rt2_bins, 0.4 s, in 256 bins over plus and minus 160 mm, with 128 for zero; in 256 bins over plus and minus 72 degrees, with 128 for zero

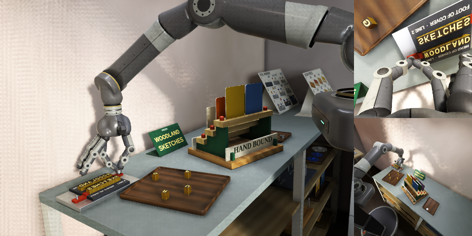R 766 -118 939, 2 1 -100, 75 66 2, 0, tips 0 -13 176, 30 116 164, 0 9 179, -30 116 164. Base. Camera 293 763 1297, 27 -94 -21, -96 -26 -5

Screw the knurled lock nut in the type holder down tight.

0 129 126 128 128 128 44 255 128 128 128 128 121 133 128 128 128 128 121 133 128 128 128
